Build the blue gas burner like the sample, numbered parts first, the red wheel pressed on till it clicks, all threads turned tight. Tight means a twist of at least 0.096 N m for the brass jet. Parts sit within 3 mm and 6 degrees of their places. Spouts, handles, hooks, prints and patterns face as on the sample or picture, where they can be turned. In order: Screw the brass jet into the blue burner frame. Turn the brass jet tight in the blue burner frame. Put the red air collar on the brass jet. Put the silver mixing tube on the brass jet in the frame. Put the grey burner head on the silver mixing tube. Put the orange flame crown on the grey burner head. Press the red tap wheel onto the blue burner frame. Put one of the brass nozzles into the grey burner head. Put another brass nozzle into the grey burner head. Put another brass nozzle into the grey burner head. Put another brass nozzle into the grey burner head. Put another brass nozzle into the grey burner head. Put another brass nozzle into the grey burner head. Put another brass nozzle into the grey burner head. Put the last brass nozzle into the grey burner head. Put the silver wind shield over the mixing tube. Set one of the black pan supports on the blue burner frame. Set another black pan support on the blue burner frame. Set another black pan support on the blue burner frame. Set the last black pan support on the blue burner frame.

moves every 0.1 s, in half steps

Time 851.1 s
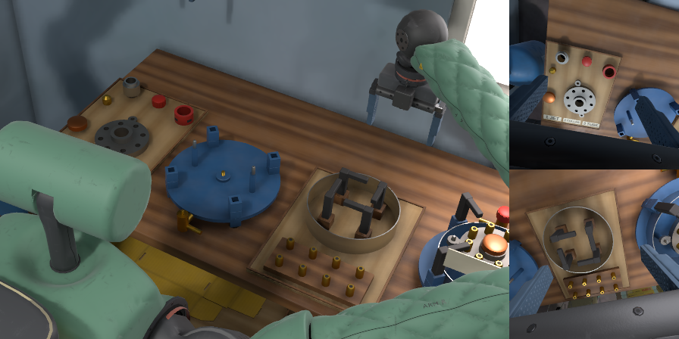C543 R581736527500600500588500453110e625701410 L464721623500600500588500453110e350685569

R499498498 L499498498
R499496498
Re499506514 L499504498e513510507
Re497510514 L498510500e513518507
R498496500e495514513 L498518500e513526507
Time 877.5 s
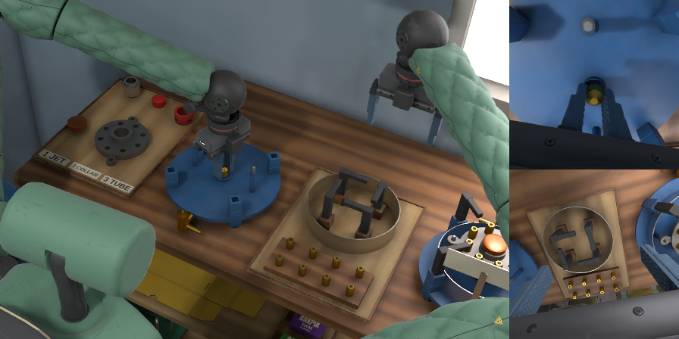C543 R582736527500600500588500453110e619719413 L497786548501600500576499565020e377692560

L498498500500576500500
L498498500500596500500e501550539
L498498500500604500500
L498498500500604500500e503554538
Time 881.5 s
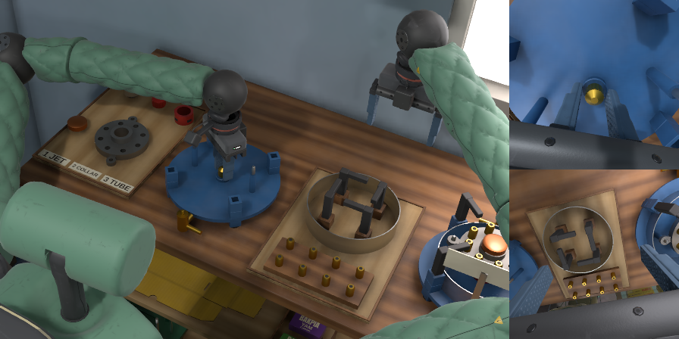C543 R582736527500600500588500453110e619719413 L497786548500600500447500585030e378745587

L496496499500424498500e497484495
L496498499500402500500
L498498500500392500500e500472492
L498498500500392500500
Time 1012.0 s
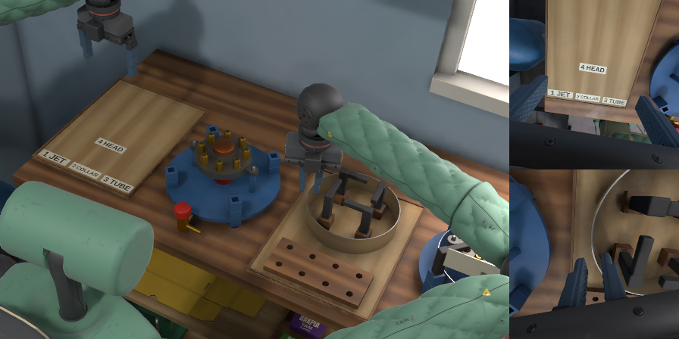C543 R542778528500600500599500486019e619725429 L435745585500600500586500449110e317728559

hold
hold
hold
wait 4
R500510498
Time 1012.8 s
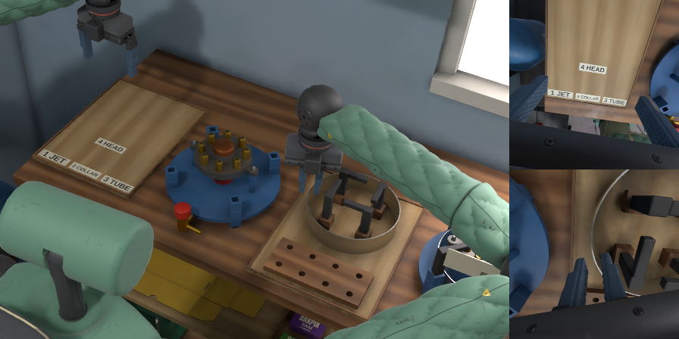C543 R542779528500600500599500486019e620726429 L435745585500600500586500449110e317728559

R500526498
R500542498e504516511
R500546498e504516511
R501538496
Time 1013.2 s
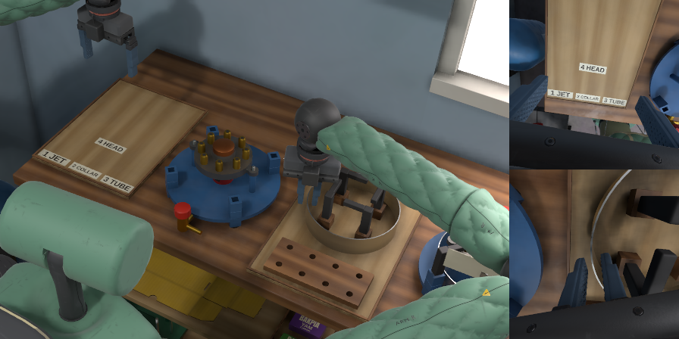C543 R542788529500600500599500486019e621728430 L435745585500600500586500449110e317728559

R501524496
R501512496
R500502498
hold
R500496498500500500482
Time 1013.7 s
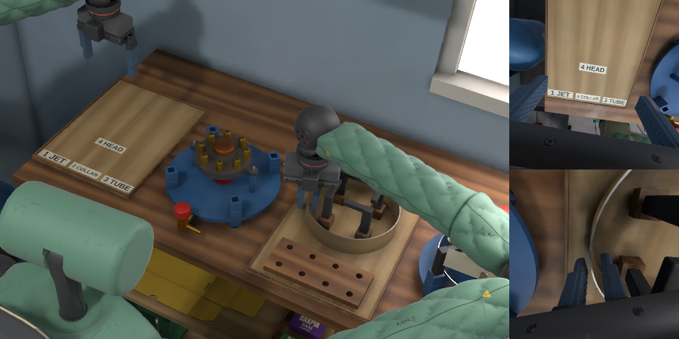C543 R542790528500600500599500486019e621730430 L435745585500600500586500449110e317728559

hold
hold
R500498498
hold
hold
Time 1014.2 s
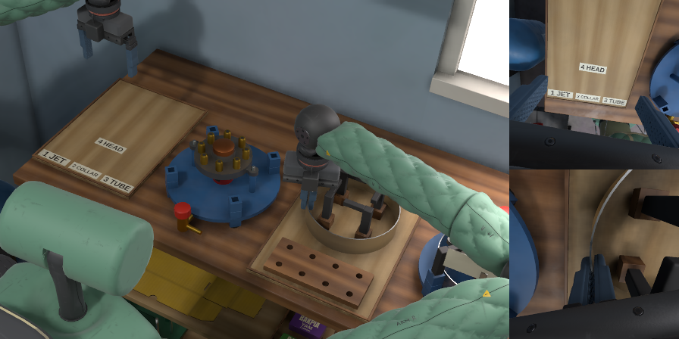C543 R542790528500600500599500486004e621730430 L435745585500600500586500449110e317728559

R500486498
R500472498
R500450498
R496428499e487470503
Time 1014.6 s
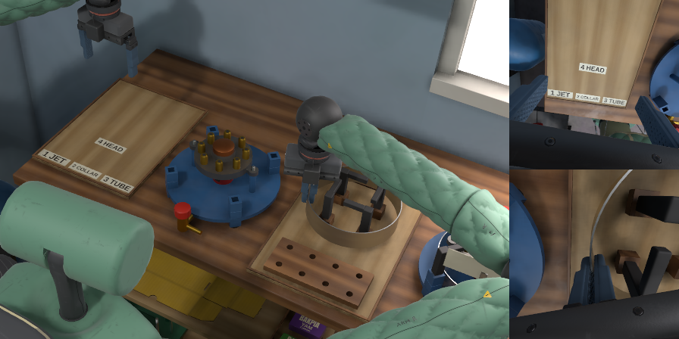C543 R542783529499600500599501486004e621729430 L435745585500600500586500449110e317728559

R490408500e480458508
R483398502e476456515
R471396508e469452526
R458402513e465450535
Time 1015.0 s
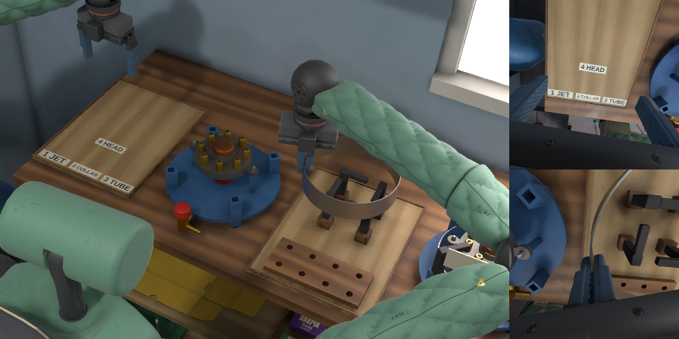C543 R537763530499600500599501485004e616719431 L435745585500600500586500449110e317728559

R444412518e458450546
R429424520e454452557
R418444524e449456566
R409460528e444458571
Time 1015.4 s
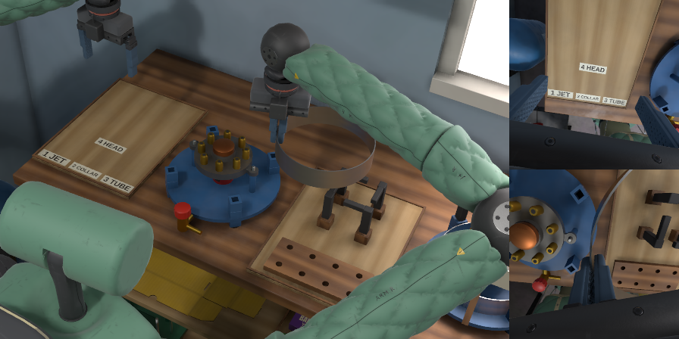C543 R521749536499600500599501485004e607708441 L435745585500600500586500449110e317728559

R405480527e443466575
R405494527500500498500e443474577
R403508528e440478580
R402520530e440484580
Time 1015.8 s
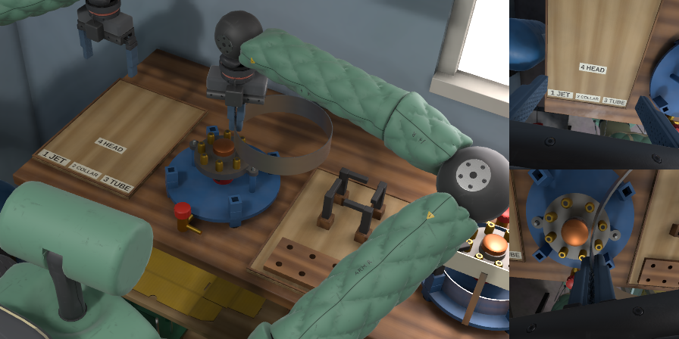C543 R500750542500600500599500485004e595701455 L435745585500600500586500449110e317728559

R407530527e440492578
R412538526e443498575
R418546524e446504573
R423554523e448510572
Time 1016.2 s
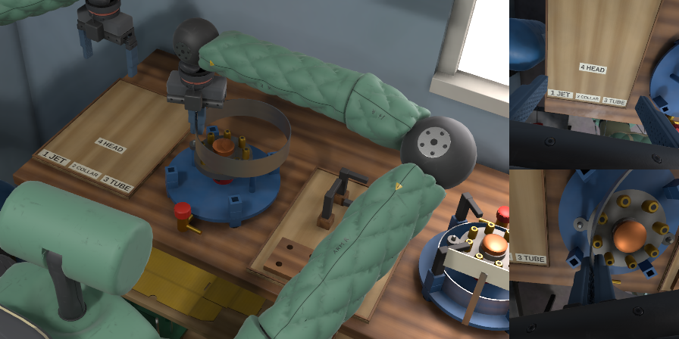C543 R481759549500600500599500485004e583699470 L435745585500600500586500449110e318728559

R441556517e459516560
R456556512e468518550
R479540503e484516533
R494528499e493516523
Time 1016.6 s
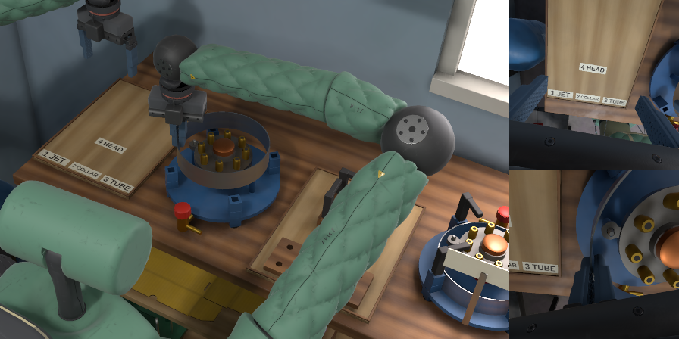C543 R473770551500600500599500486004e577702479 L435745585500600500586500449110e318728559

R500510498e497510514
Re495508511
hold
R501496496
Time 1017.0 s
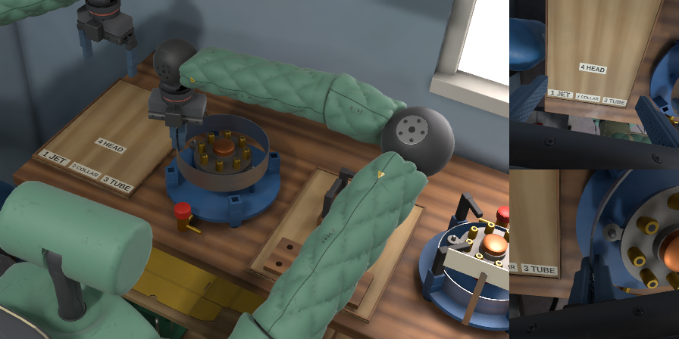C543 R473771552500600500599500486004e577702480 L435745585500600500586500449110e318728559

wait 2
R503496497
hold
R503496497
hold
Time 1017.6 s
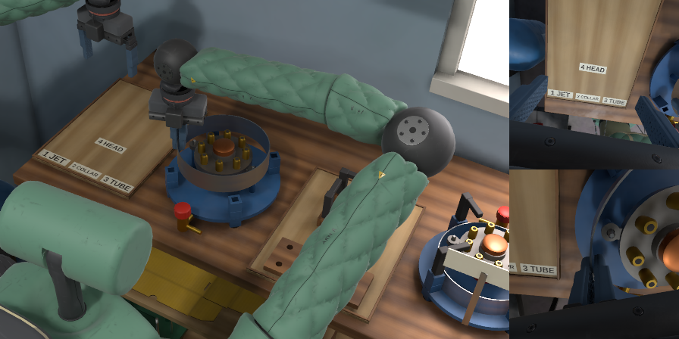C543 R473771551500600500599500486004e577703480 L435745585500600500586500449110e318728559

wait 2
R500498498
R500502498
R500506498
R500508498
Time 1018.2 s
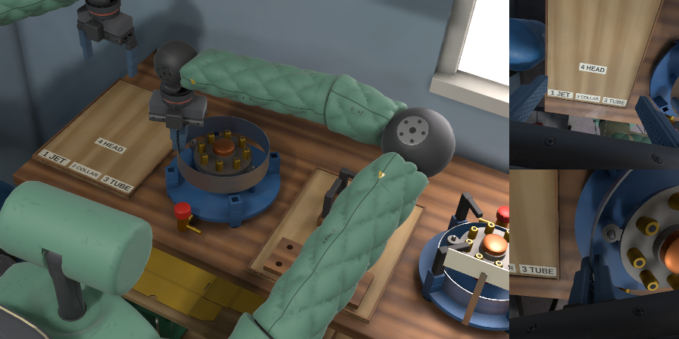C543 R473773551500600500599500486004e577703480 L435745585500600500586500449110e318728559

R500508498
R503506497
R503506497
R502508499e496506509
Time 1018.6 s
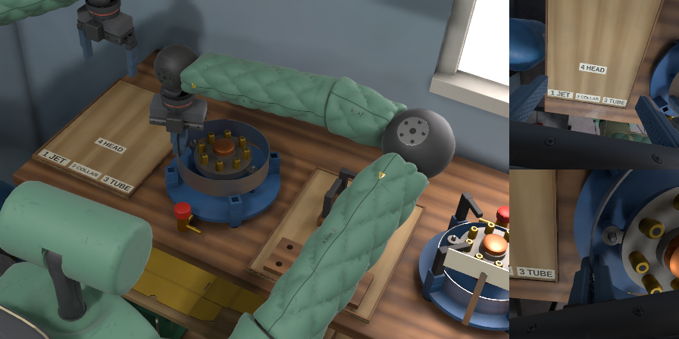C543 R474775551500600500599500486004e577704481 L435745585500600500586500449110e318728559

R500508498e493506511
R500508498e495508511
R501508496e497508512
R501508496e497508512
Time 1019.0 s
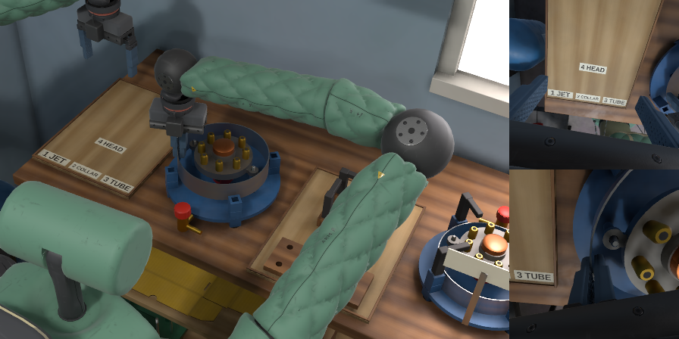C543 R473778551500600500599500486004e577705481 L435745585500600500586500449110e318728559

R501508496e497510512
R500508498e497510512
R500506498e495508511
R502506499e498508510
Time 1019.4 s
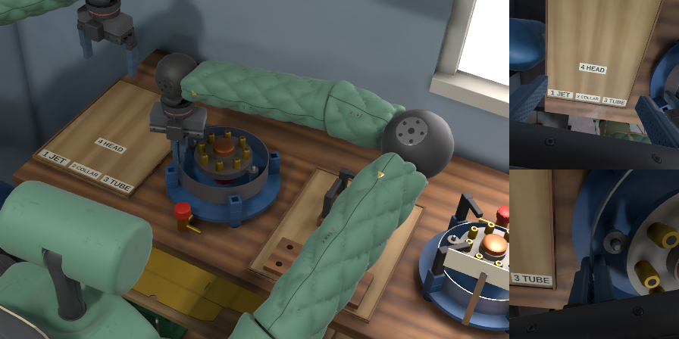C543 R473780551499600500599501486004e577705482 L435745585500600500586500449110e318728559

R503508497
R501508496
R500506498
R500506498
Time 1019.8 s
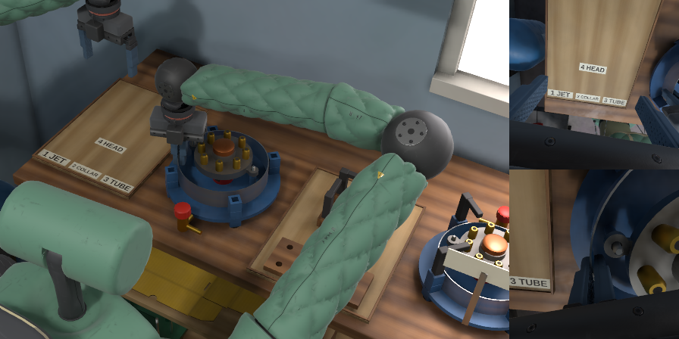C543 R473783551500600500599500486004e578707483 L435745585500600500586500449110e318728559

R500506498
R500508498
hold
R503500497
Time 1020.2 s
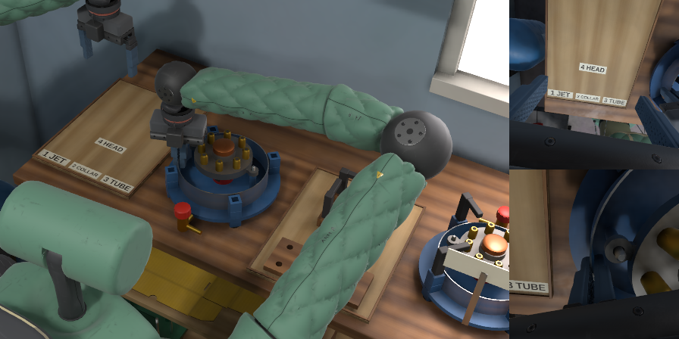C543 R473785551500600500599500486004e577707484 L435745585500600500586500449110e318728559

hold
R500498498500500498500
R500498498
R500500498500500500510
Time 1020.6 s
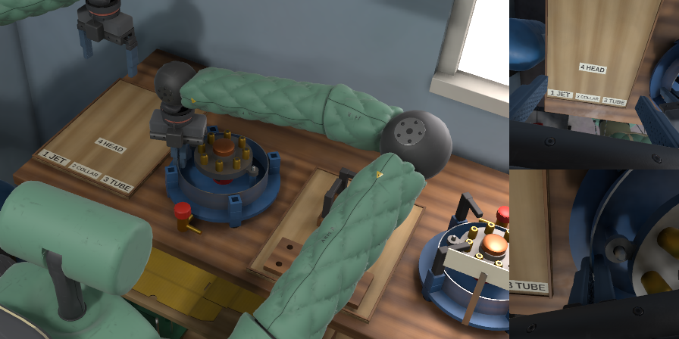C543 R473785551500600500599500486004e577707484 L435745585500600500586500449110e318728559

hold
hold
hold
R501482496
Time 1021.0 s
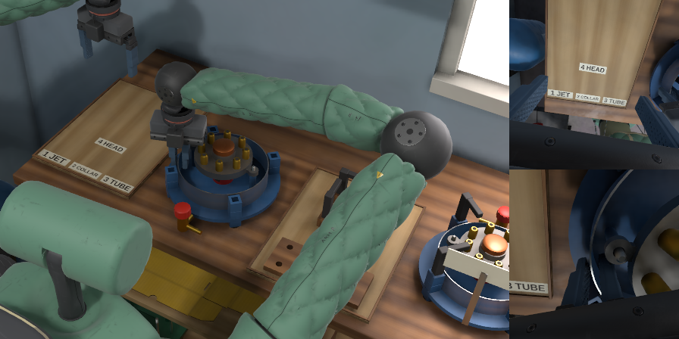C543 R473785551500600500599500486014e578708484 L435745585500600500586500449110e318728559

R501458496e497490495
R503436497500500500515e495480488
R505422495500504500500e496476483
R518416492500506500500e504478474
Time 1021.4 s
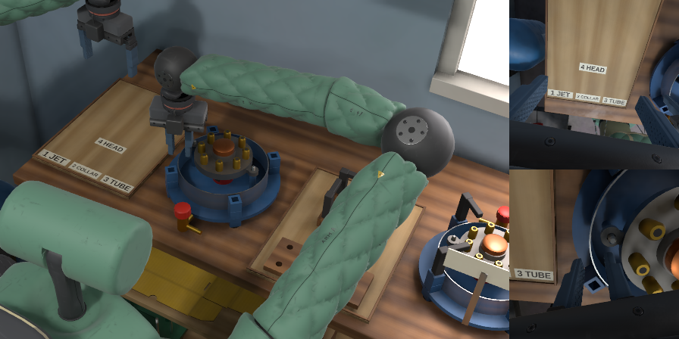C543 R474774551500600500599500485029e577703480 L435745585500600500586500449110e318728559

R538406488502508500500e515476462
R556410480502508500500e530482452
R576424473500510500500e542490442
R592444468498512500500e552502438
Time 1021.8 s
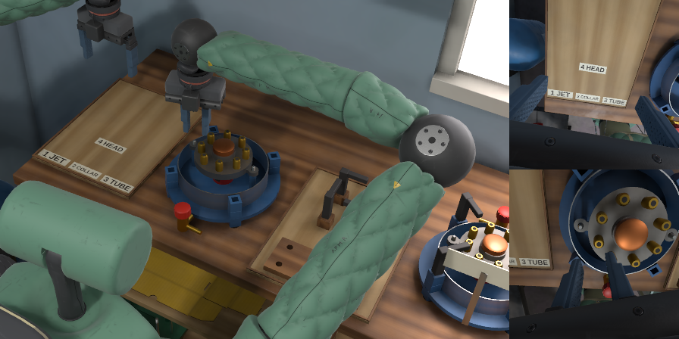C543 R485756548500600501598500478029e583698468 L435745585500600500586500449110e318728559

R600462468500512500500e558512436
R605478465500512500500e561520432
R609492464500512500500e561526432
R607500466500512500500e558532436
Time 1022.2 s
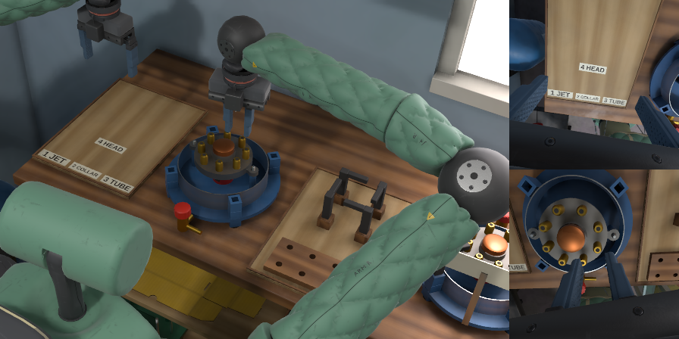C543 R507751541500600500595501470029e597701451 L435745585500600500586500449110e318728559

R603508465500510500500e556534437
R605516463499510498500e554540437
R607520466500512498500e552544436
R602528467500512500500e549546440
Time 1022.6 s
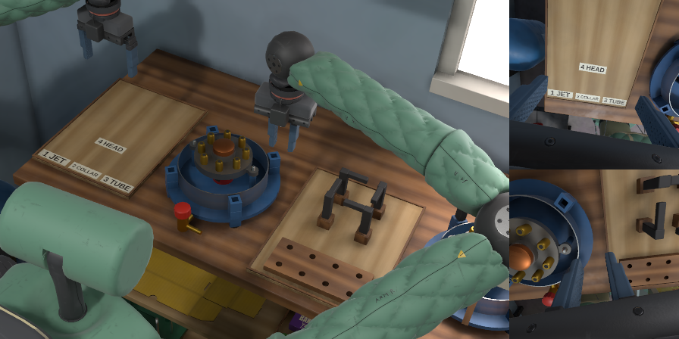C543 R529755533500600500593500462029e608708436 L435745585500600500586500449110e317728559

R604534467500510500500e548548437
R592536468500508500500e540548446
R578540473500508500500e533546454
R558536481500506498500
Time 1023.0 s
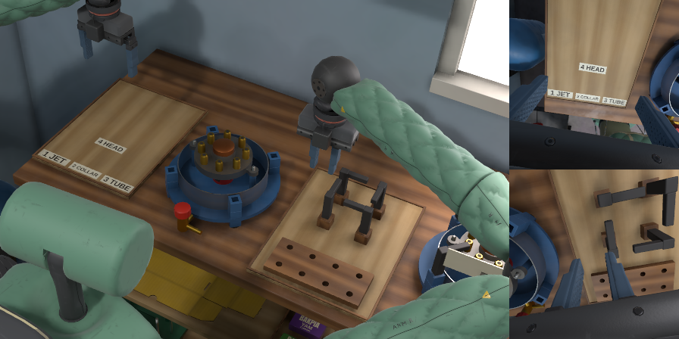C543 R549763527499600500590501456029e618718421 L435745585500600500586500449110e317728559

R536528488500504498500
R516518494
hold
hold
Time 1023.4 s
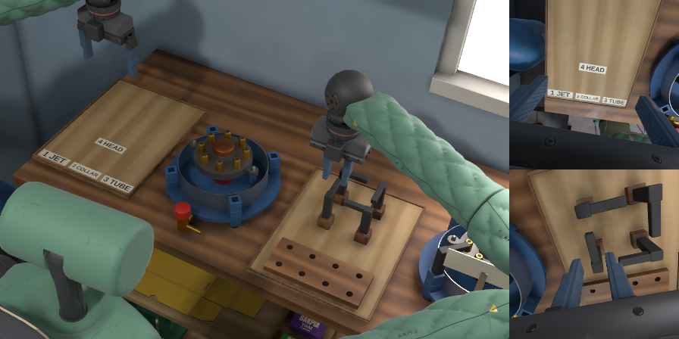C543 R554768526500600500589500454029e620721418 L435745585500600500586500449110e317728559

hold
hold
hold
R499498498
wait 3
R500508498
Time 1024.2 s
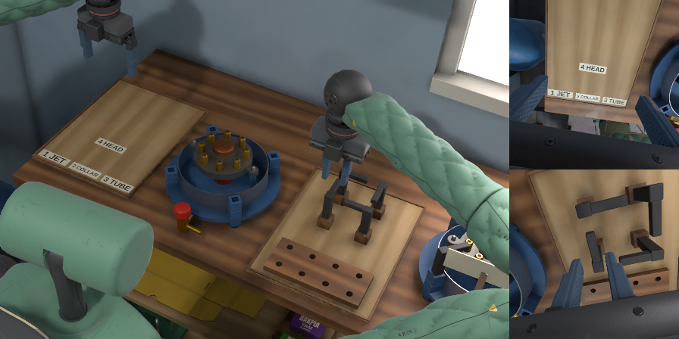C543 R554768526500600500589500454029e620721418 L435745585500600500586500449110e317728559

R500522498
R502536499
R502542499e505518512
R501534496e502510509
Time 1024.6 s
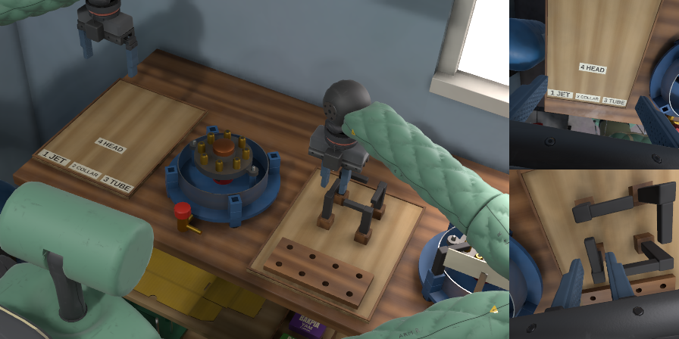C543 R554775526500600500589500454029e621724419 L435745585500600500586500449110e317728559

R499522496500500500500
hold
hold
R502498499500500500472
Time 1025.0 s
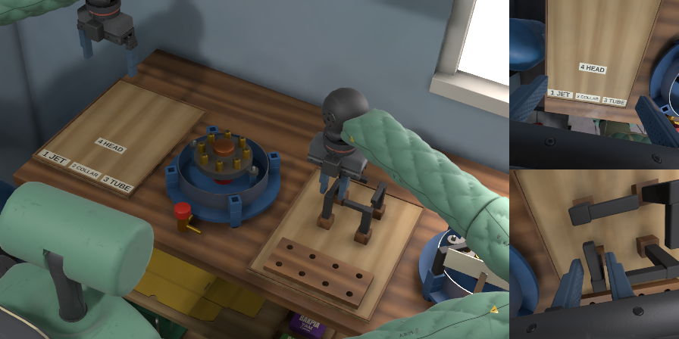C543 R554778526500600500589500454029e621725419 L435745585500600500586500449110e317728559

hold
R500498498
hold
R499496498
R499486498
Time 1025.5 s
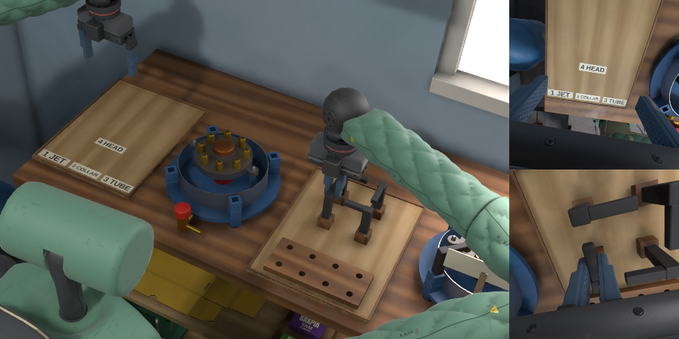C543 R554778526500600500589500454011e621725419 L435745585500600500586500449110e317728559

R500474498
R500462498
R499452498500502500500
R485442501500506500500e485472513
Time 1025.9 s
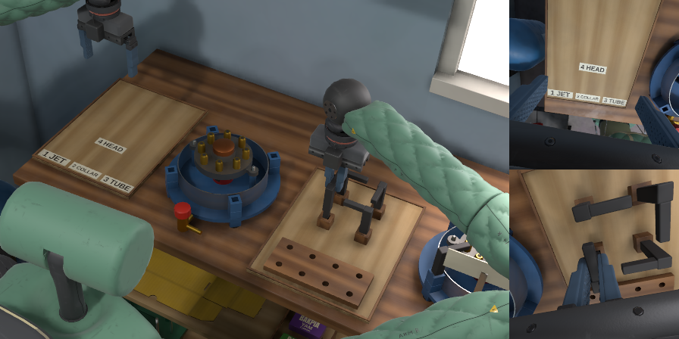C543 R554771526500600500589500454011e620723419 L435745585500600500586500449110e317728559

R470434503500512500500e478462522
R446434510500518500500e471454536
R425436513500522500500e462446548
R412444516500526500500e454442555
